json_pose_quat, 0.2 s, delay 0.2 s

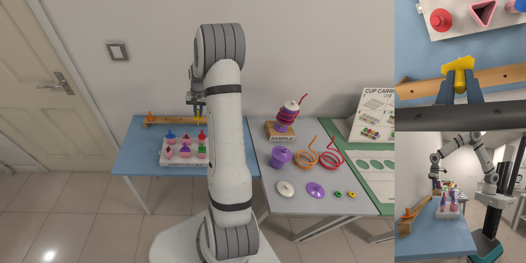R 596 -164 179, 0 -1 -100, 53 85 -1, 15. Base. Head -25 48. Camera -4 117 768, 61 -28 -74, -42 -91 0
{"arm": {"position": [0.596, -0.164, 0.179], "rotation": [0.002, 0.275, 0.961, -0.004], "gripper": 0.015}, "base": [0.000, 0.000, 0.000], "head": [-0.431, 0.829]}

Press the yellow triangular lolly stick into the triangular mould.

{"arm": {"position": [0.560, -0.088, 0.179], "rotation": [0.000, 0.352, 0.936, -0.002], "gripper": 0.008}, "head": [-0.428, 0.829]}
